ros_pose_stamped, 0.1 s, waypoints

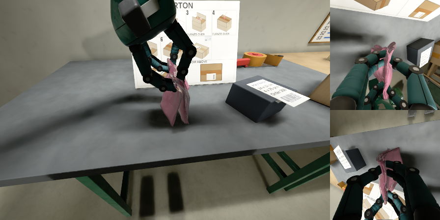R 403 -56 129, -1 -44 -90, 2 90 -44, 0, tips 0 -11 143, 12 6 145, -12 7 145. L 503 -56 127, 0 -43 -90, -2 -90 43, 0, tips 0 13 145, 12 -2 147, -12 -4 147. Base. Head -7 40. Camera 192 -11 236, 76 -9 -65, -12 -99 0
right_pose: {position: {x: 0.4025, y: -0.0557, z: 0.1288}, orientation: {x: -0.009, y: -0.974, z: 0.227, w: 0.000}}
right_gripper: {position: 0.0002}
right_thumb: {thumb_x: 0.0000, thumb_y: -0.0110, thumb_z: 0.1428}
right_index: {index_x: 0.0115, index_y: 0.0058, index_z: 0.1448}
right_middle: {middle_x: -0.0115, middle_y: 0.0067, middle_z: 0.1454}
left_pose: {position: {x: 0.5027, y: -0.0556, z: 0.1272}, orientation: {x: 0.975, y: -0.009, z: 0.001, w: 0.222}}
left_gripper: {position: 0.0000}
left_thumb: {thumb_x: 0.0000, thumb_y: 0.0134, thumb_z: 0.1448}
left_index: {index_x: 0.0115, index_y: -0.0022, index_z: 0.1470}
left_middle: {middle_x: -0.0115, middle_y: -0.0045, middle_z: 0.1466}
base: {forward: 0.0000, left: 0.0000, turn_left: 0.000}
head: {pan: -0.124, tilt: 0.705}

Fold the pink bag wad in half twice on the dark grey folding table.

right_pose: {position: {x: 0.4024, y: -0.0554, z: 0.1243}, orientation: {x: -0.009, y: -0.948, z: 0.319, w: 0.001}}
right_gripper: {position: 0.0000}
right_thumb: {thumb_x: 0.0000, thumb_y: 0.0083, thumb_z: 0.1325}
right_index: {index_x: 0.0115, index_y: -0.0096, index_z: 0.1370}
right_middle: {middle_x: -0.0115, middle_y: -0.0103, middle_z: 0.1365}
left_pose: {position: {x: 0.5026, y: -0.0568, z: 0.1217}, orientation: {x: 0.949, y: -0.008, z: -0.003, w: 0.314}}
left_gripper: {position: 0.0005}
left_thumb: {thumb_x: 0.0000, thumb_y: -0.0124, thumb_z: 0.1316}
left_index: {index_x: 0.0115, index_y: 0.0188, index_z: 0.1354}
left_middle: {middle_x: -0.0115, middle_y: 0.0153, middle_z: 0.1358}
head: {pan: -0.106, tilt: 0.691}
